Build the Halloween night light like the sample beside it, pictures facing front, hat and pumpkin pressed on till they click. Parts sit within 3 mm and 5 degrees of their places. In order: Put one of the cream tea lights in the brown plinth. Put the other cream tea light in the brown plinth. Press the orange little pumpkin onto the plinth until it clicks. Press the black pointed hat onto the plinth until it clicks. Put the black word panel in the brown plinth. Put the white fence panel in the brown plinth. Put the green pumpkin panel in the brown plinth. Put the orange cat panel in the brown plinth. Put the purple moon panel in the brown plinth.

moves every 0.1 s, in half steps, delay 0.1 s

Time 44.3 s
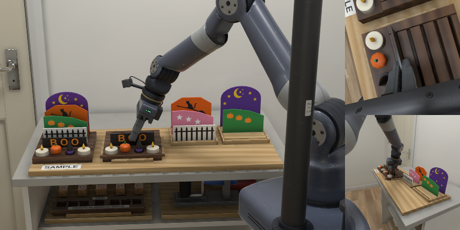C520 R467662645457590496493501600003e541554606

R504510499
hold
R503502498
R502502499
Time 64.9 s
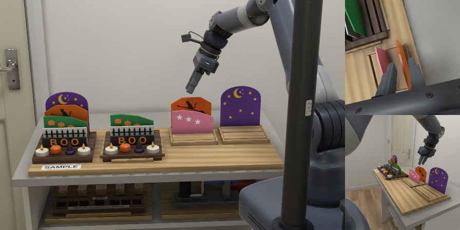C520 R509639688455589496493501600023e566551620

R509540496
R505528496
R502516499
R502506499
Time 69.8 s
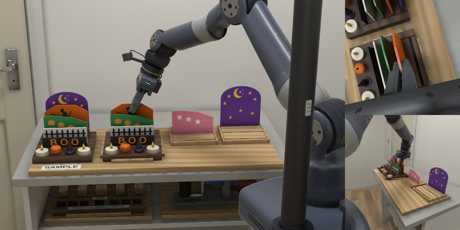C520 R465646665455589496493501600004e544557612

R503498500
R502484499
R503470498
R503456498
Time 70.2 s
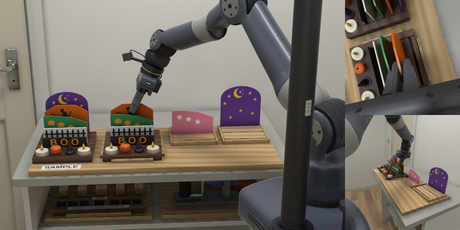C520 R465646665456590496493501600007e544557612

R506446501500500500516
R516446505
R537454510
R569468519
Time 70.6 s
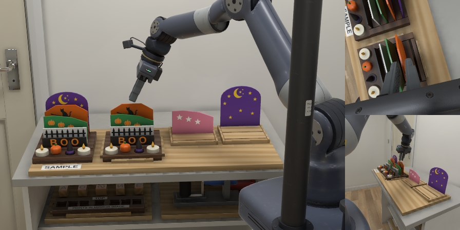C520 R466637665456590496493501600013e547553610

R594480528
R608488530
R611490530
R606492529
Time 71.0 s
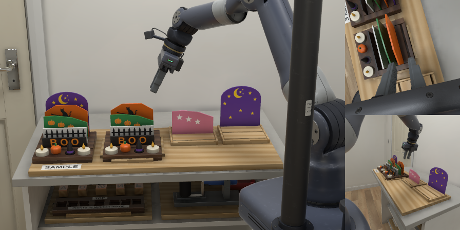C520 R485631671455589496493501600023e557547609

R604492531
R607492531
R607490531
R606492529
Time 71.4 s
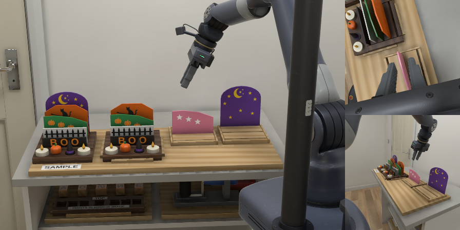C520 R508629678455589496493501600023e568544610

R607492531497500500500
R606492529
R607492531
R594494528
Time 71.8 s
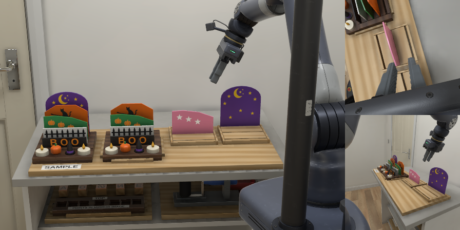C520 R531627685455589495493502600023e577543612

R577498521
R552508514
R528516507
R511512502
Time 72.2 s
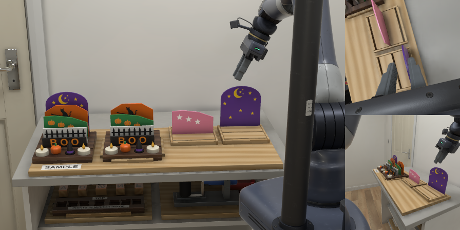C520 R547627690455589495493502600023e583544615

hold
hold
hold
hold
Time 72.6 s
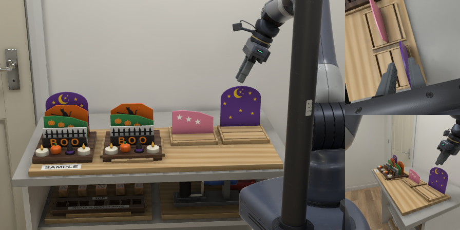C520 R549629690455589495493502600023e584545616

hold
R499500498
hold
hold
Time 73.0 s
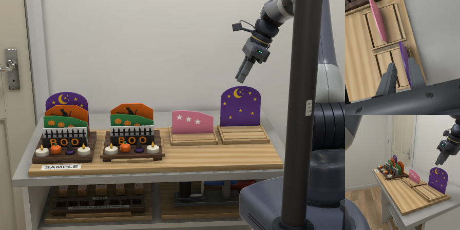C520 R549629690455589495493502600023e584545616

hold
R506520498
R512540499503498500500
R513546501
R508542501
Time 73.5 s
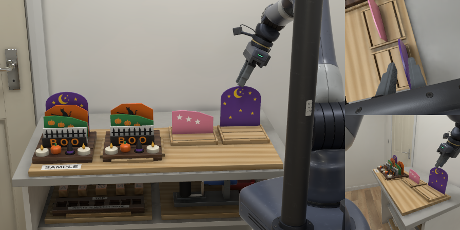C520 R549634690455589496492501600023e584546617

R504530499
R502514499
R502506499
hold
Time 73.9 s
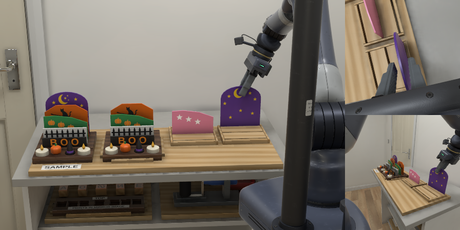C520 R550640691455589496492501600023e584548620

hold
R500498497500500500477
hold
hold
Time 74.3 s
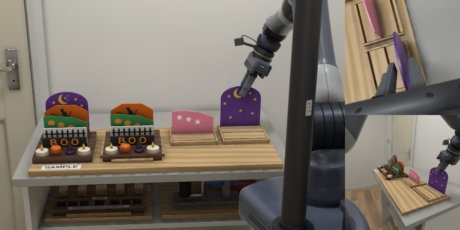C520 R550641691455589496492501600022e584548620

hold
R502498499
hold
hold
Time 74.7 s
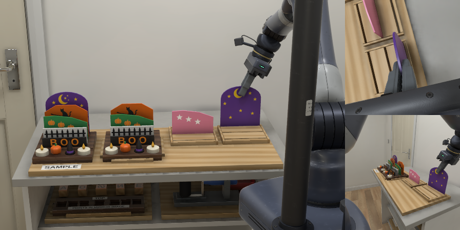C520 R550641691455589496492500600004e584548620

hold
R500480497
R496460498
R473446497
R444448498
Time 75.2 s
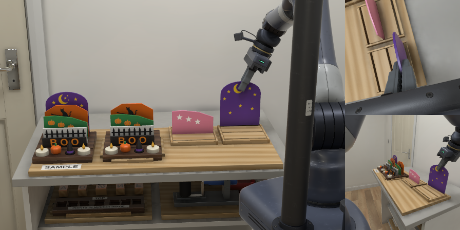C520 R550635691455589496492501600004e584547618

R417464498
R400484496501502502500
R392498494
R391500490
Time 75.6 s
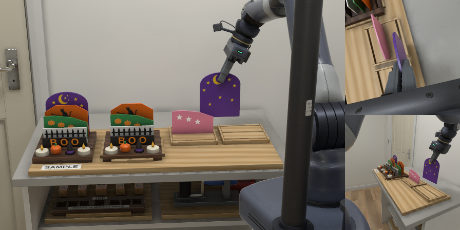C520 R531629690455589496493501600004e577546616

R393500486
R393500482
R395500478
R397500474
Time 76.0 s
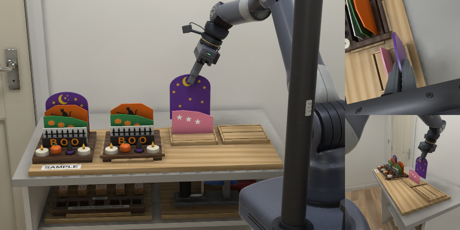C520 R510630688455589496493501600004e567549617

R399500467
R401500463
R399500457
R402500457
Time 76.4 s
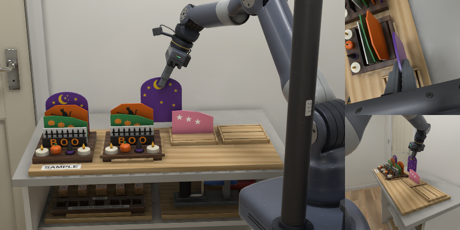C520 R484631680455589496493501600004e557552616

R416500462
R431504466
R454510474
R478516486
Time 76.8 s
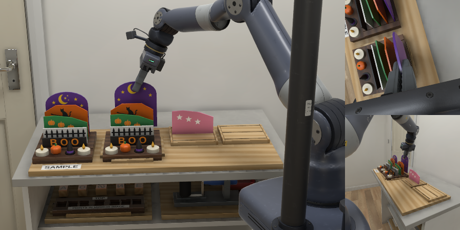C520 R468631673455589496493501600004e547556614

R494510495
hold
hold
hold
hold
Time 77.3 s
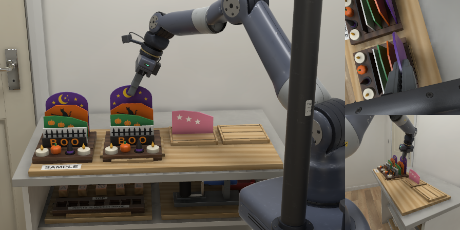C520 R464634671455589496493501600004e545557614

hold
R504496499
hold
R504498499
R504498499
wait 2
R503500498
R502504496
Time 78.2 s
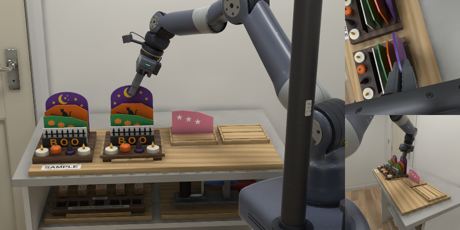C520 R465634671455589496493501600004e545557614

R500506497
R502508499
R502510499
R503512498
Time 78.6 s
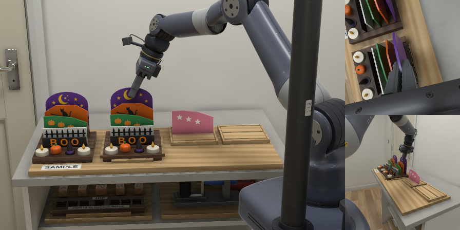C520 R465636671455589496493501600004e545557614

R503512498
R502510499
hold
hold
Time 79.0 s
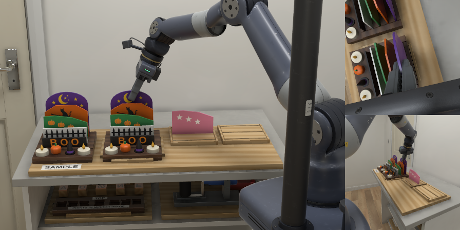C520 R465638671455589496493501600004e544558614

R503504498500500500510
R503504498500500500505
R502498499
R503484500
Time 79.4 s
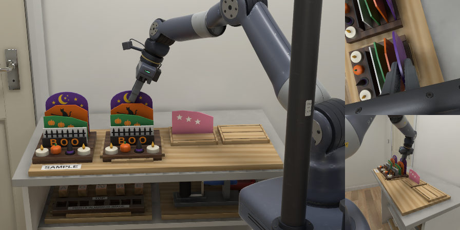C520 R465639671455589496493501600007e544558614

R503468500
R503450500
R504440499
R512438496
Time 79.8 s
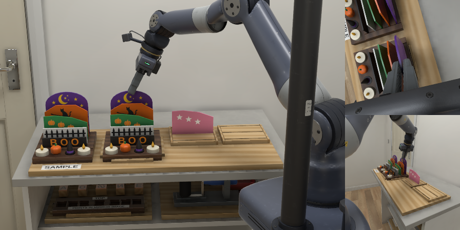C520 R465631671455589496493501600007e545557613

R521436492500500500540
R537440483500500500540
R548446477500500500540
R543458481500500500533
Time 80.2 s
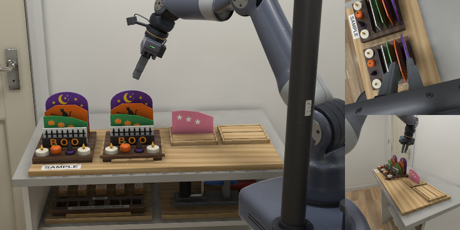C520 R470619669455589496493501600022e550551609

R531474488
R515488494
hold
hold
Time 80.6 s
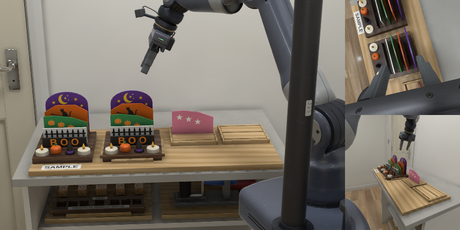C520 R475614666455589496493501600051e555546605

hold
hold
hold
hold
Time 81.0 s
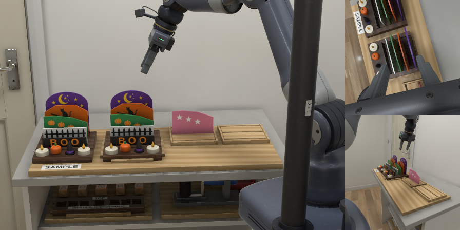C520 R475614666455589496493501600051e555546605

hold
hold
hold
hold
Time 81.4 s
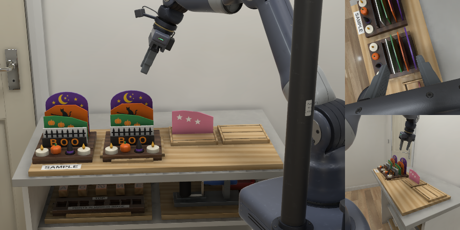C520 R475614666455589496493501600051e555546605

done
